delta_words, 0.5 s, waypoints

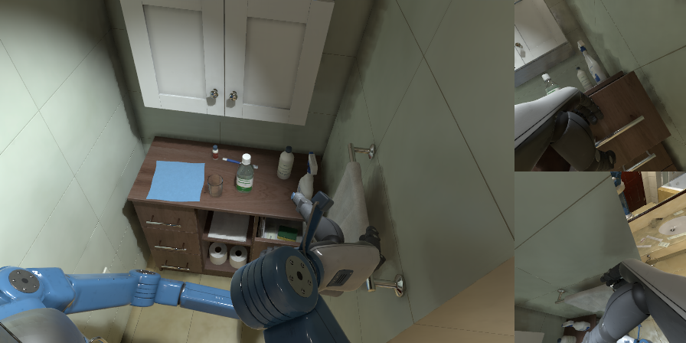R 191 519 344, 8 46 88, 91 33 -25, 136, tips 21 -16 175, 30 148 177, 6 149 178, -18 150 173, -40 147 146. L 193 1326 619, 22 80 56, -12 59 -80, 74, tips 21 -18 176, 30 -115 178, 6 -113 178, -18 -116 173, -39 -119 155. Camera 1447, 6 75 66, 100 -7 0

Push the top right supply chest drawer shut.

R near 1 tipaway 0t500500500 L right 9 away 96 tipaway 0 open 2t500500500i500501499m500494501l500500500
